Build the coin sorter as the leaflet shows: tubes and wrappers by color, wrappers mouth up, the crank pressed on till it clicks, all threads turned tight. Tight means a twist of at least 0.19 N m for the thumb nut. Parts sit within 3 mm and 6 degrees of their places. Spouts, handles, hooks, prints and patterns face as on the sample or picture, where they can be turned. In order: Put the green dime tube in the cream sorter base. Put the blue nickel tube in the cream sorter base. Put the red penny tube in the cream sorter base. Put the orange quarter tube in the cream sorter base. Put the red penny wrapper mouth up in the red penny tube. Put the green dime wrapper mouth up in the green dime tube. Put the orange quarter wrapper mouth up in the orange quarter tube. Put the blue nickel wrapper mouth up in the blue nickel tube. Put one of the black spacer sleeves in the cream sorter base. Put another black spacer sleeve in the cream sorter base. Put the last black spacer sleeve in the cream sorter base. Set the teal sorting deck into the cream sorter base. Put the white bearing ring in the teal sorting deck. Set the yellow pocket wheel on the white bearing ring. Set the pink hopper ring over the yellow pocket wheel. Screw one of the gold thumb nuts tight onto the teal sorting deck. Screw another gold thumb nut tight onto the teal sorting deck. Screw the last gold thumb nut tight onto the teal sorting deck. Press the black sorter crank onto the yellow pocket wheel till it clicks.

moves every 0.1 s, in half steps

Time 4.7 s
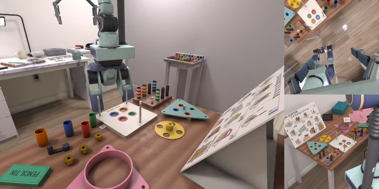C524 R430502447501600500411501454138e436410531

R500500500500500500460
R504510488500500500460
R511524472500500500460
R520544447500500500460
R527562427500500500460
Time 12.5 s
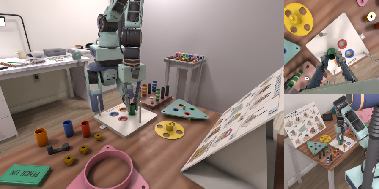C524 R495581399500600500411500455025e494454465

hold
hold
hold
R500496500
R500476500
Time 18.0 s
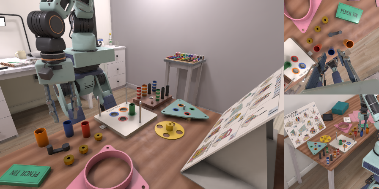C524 R440572364500600500411500455046e456442425

hold
hold
R500520502
R502538506
R502542506
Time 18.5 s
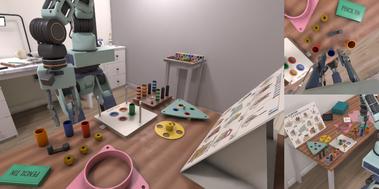C524 R440577365500600500411500455046e456444423

R502530502
R500516500
R500506498
hold
R500500500500500500481
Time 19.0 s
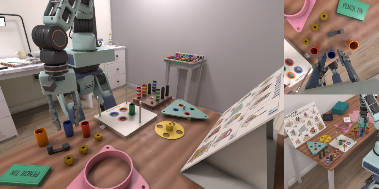C524 R440580365500600500411500455046e456446421

hold
hold
hold
hold
hold
R500476500500500500497
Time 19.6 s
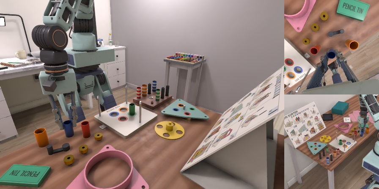C524 R440580365500600500411500455028e456446421

R502448500
R510416508
R523398521e509444566
R546404540
R568422559
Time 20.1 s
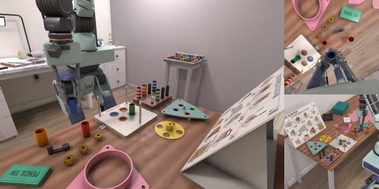C524 R445559370500600499411500455028e457433436

R581442571
R589460578
R593482582
R589504578
R573546565e535508525
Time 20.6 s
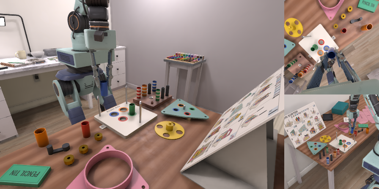C524 R470551393500600500411500455028e460424457

R552582546e546530494
R527600525e545542466
R506592508e532542453
R498568502e520532459
R498542500e509520472
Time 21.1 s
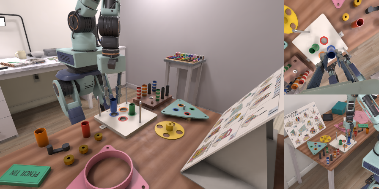C524 R475574397499600500411500455028e471433450

R500518500e503508486
Re498502496
hold
hold
hold
R500504502
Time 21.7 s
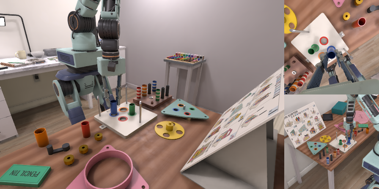C524 R475575398500600500411500455028e471434449

R500508504
R500510502
R500508500
R502506500
R502506500
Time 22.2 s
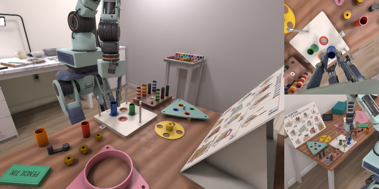C524 R475577398500600500411500455028e472435447

R500508500
R500510500
R500508500
R500506500
R500506500
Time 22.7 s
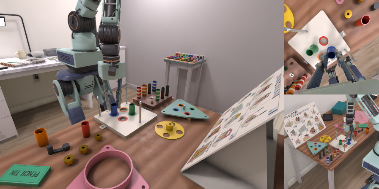C524 R475579398500600500411500455028e472437446

hold
hold
R500502500500500500510
hold
hold
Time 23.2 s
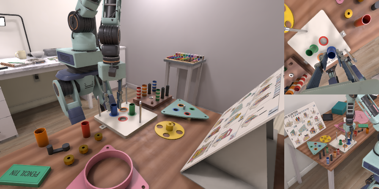C524 R475580398500600500411500455034e472437446

hold
R500496500
R500476500
R498452498500500500505
R493424488
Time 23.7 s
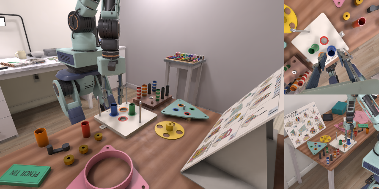C524 R475572398500600500411500455043e471434449

R483406469
R465426438e474482501
R448464412502498500500e486510459
R438500395e491532428
R438524397500498500500e489546417
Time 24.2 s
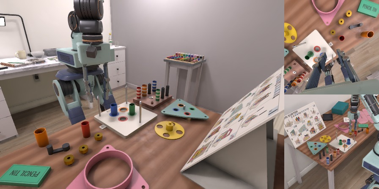C524 R463561377500600501411501454044e465432444

R444542410e489552419
R457550430e491550430
R476544459e496536454
R489536482e499524474
R498520496e500510490
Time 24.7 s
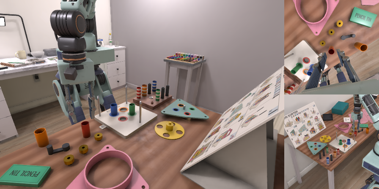C524 R455572364500600501411500453044e463444428

Re500502498
hold
hold
R500520502
R500540502
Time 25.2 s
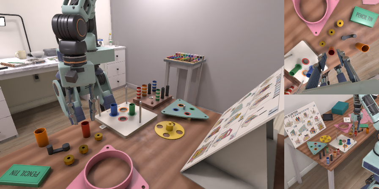C524 R455575364500600500411500453044e463444427

R500542502
R500530500
R502516502
hold
R500500500
R500500500500500500481
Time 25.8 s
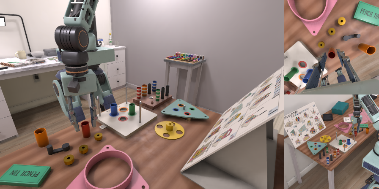C524 R455580364500600500411500453044e464448425

hold
hold
hold
hold
hold
R500478500500500500497
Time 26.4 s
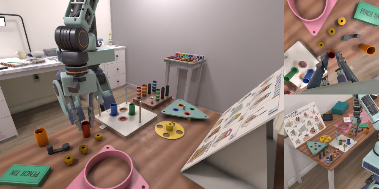C524 R456580364500600500411500453027e464448424

R502454502500500500497
R519434515500500500497
R541430532500500500497e516456557
R566452549500500500500e527466563
R583482566e533478561
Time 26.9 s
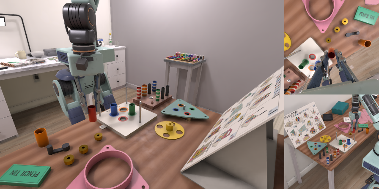C524 R461566369500600500411500454027e466438436

R591504572e538488556
R589514572e538494550
R574528559e533506533
R556540544e529516515
R531538523e520518499
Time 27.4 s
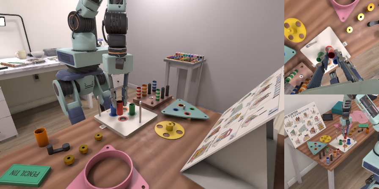C524 R484571388500600500411500454027e475438448

R510530510e510514492
R500516502
hold
hold
R500500500
R500504500
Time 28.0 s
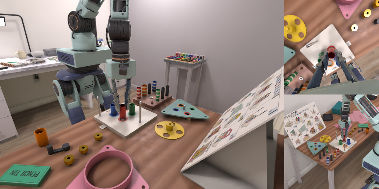C524 R485575389500600501411500454027e477440447

R500508500
R502508500
R502508498
R500506498
R500506498
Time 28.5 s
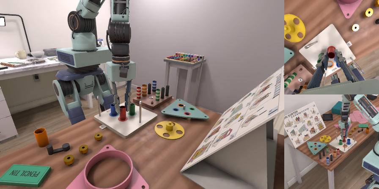C524 R486577389500600501412500453027e477442445

R500508500
R500510500
R500510500
R500508500
hold
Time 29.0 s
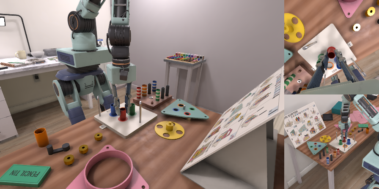C524 R486579389500600501412500453027e478443444

R500502500
hold
hold
R500502500500500500510
hold
R500502500
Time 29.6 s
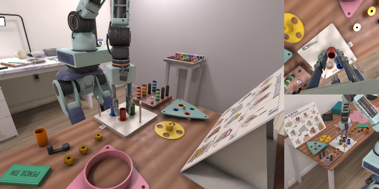C524 R486580389500600501412501453037e478443444

hold
R500486500
R500460500
R486438491500500500512
R461424476
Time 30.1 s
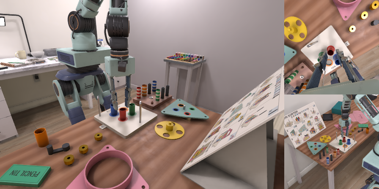C524 R485572388500600500412500453037e475439447

R430436461500502500500
R406466448
R392492440502504500500e462504450
R389502435e464514444
R388502437500502500500e460516444
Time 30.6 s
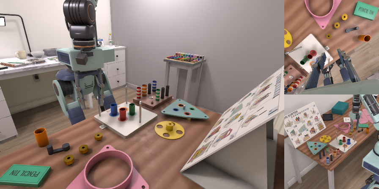C524 R457564372501600501410501455049e464436438

R388500439500502500500
R390502439500504502500
R390502437
R398512442498502500500
R414528452498502500500
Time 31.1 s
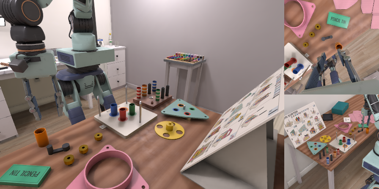C524 R429565356501600501409501458049e451442422

R441536468
R473536485
R492524496
R500510500
R500502500
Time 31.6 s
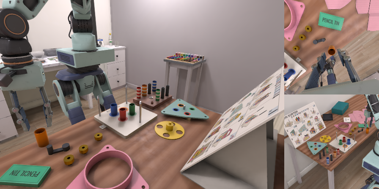C524 R423572352500600501409501458049e447448416

R500500500500502500500
hold
hold
R500520500e506512492
R500540500e507524484
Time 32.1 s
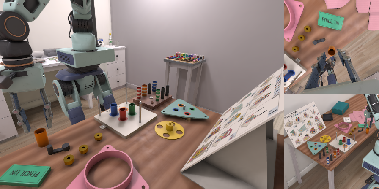C524 R423575352501600501409501459049e447449415

R500544500
R500530500
R500514500
R500506500
hold
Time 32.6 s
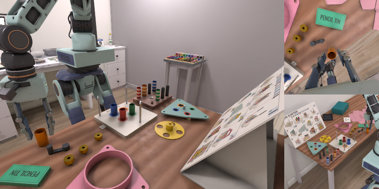C524 R423580352500600501409501459049e447453412

R500500500500500500480
hold
hold
hold
hold
hold
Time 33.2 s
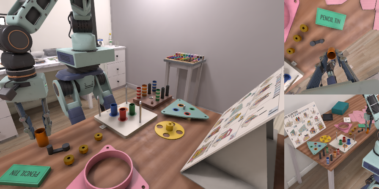C524 R423580352500600501409501459032e447453412

R500476500
R502450500
R510422508
R521408519500502500500
R544408538500504500500
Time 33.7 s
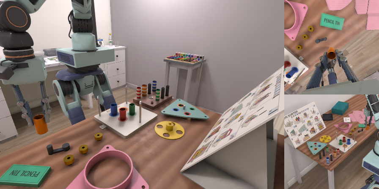C524 R424568353501600500409501459032e448443420

R566426557502506500500
R579450569502508500500e541450578
R585466576502508502500
R589478578500508502500
R589484578500508500500
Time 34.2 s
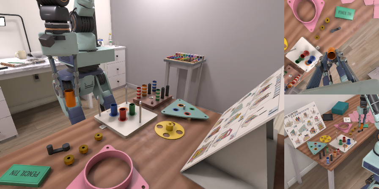C524 R446552373500600500406500466032e457429441

R591484580502508500500
R589484578502508500500
R591486580502508500500
R589490580502508500500
R589504578502508498500e520494557
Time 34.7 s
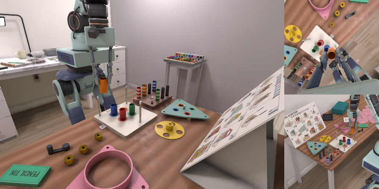C524 R469548395500600500404500473032e460422461

R583526573500508498500
R566562557500506500500
R542590538502504500500
R519598517
R504586506
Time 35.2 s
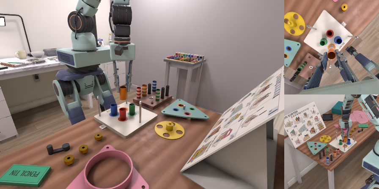C524 R484563408499600500403499477032e472429463

R498562500
R498540500
R500518500
hold
hold
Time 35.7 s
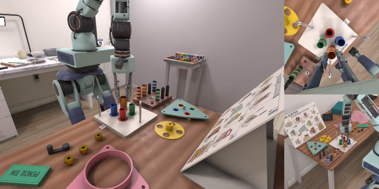C524 R484575408500600501403500477032e475434457

hold
R498504502
R498508504
R500508502
R500508498
R500506498
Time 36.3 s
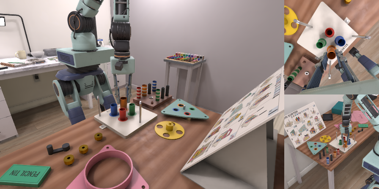C524 R484577409500600501403500477032e476435456

R500506500
R500508500
R500510500
R500508500
R500506500
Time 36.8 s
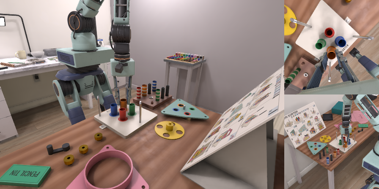C524 R484579409500600501403500477032e476436455

R500506500
hold
hold
R500502500500500500510
hold
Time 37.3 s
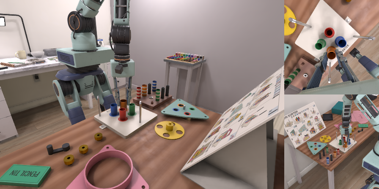C524 R484580409500600501403500477032e477436454

hold
hold
R500498500
R500480500
R500456502500500500496
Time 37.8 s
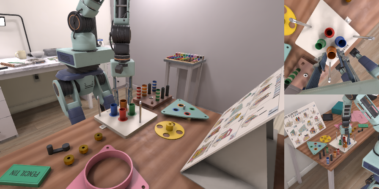C524 R484578409500600501403500477042e476435455

R506430508500502500500e480464551
R515412521500506500500e473456571
R530420545500514500500
R545438572500520500500
R556470588500524502500
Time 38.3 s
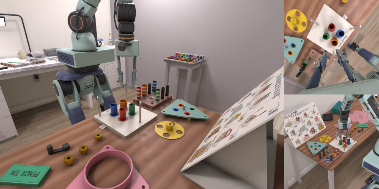C524 R490559418501600500401501486038e469425473

R560496593500526502500
R551518582500524500500
R537532564500518500500
R521534535500510500500
R509530512
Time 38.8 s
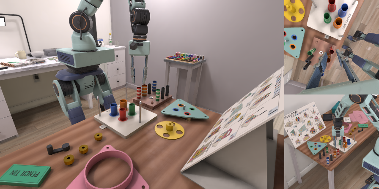C524 R501563437500600500400500505038e472427485

R502518502
R500506500502500498500
hold
hold
R500518502
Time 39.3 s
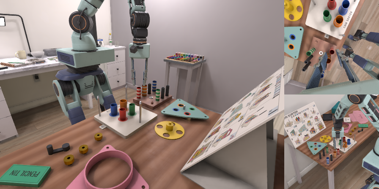C524 R501566437500600500400500505038e474427484

R498536504
R496538502e526520491
R498528500e520516495
R500516500e510508494
hold
